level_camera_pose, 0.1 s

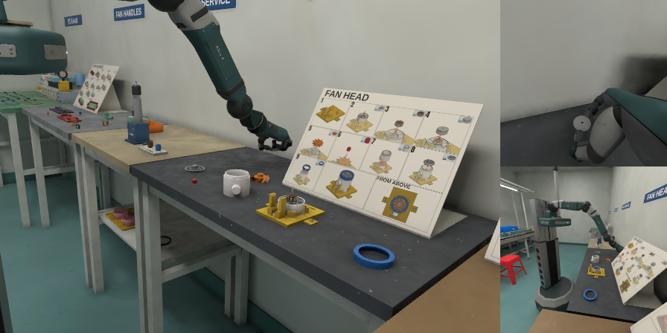R 89 295 1234, 0 82 58, 100 0 0, 15, tips 17 25 107, 17 67 108, 6 44 66. Base. Camera 343, 1 27 96, 100 -4 0
R522574558500582558600500500015t500500500i500500500m500500500 B500500500

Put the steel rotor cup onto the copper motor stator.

R522573558500582558600500500012t500501499i500497499
